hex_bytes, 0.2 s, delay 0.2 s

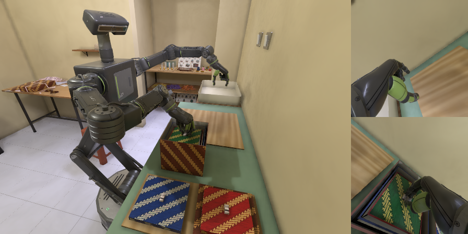R 47 421 628, 6 100 -4, 97 -7 -23, 9, tips 15 35 124, 23 60 126, 6 60 125, -9 40 59, -20 38 54. L 303 302 1037, 0 100 0, -97 1 25, 43, tips 15 -7 125, 15 -86 126, 6 -44 75, -10 -40 66, -21 -39 60. Base. Camera 581, 0 47 88, 100 0 0

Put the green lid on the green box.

7F87FA833819820802FFF8008008008008008008008008008008008008008008008008008008008008008EC800800800800800800800800800800800800800800800800800800
